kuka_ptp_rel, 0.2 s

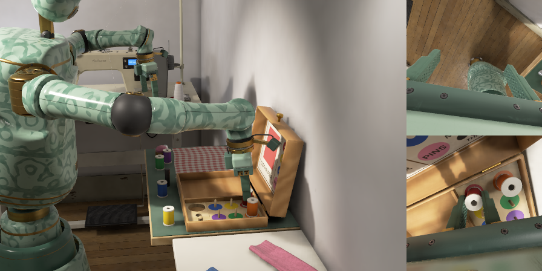R joints 103 46 -102 79 -118 87 -159, 616 -327 51, 14 -3 -99, -22 -98 0, 26. L joints 101 85 -81 126 127 -115 95, 407 391 145, 9 3 -99, 29 -96 -1, 110. Torso joints 239. Base. Camera 327 -1482 619, 14 93 -33, 99 -15 0

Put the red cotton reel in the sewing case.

R: PTP_REL {A1 -0.07, A2 -0.14, A3 -0.02, A4 -0.24, A5 0.05, A6 -0.06, A7 -0.09}
R: GRIP(39.6)
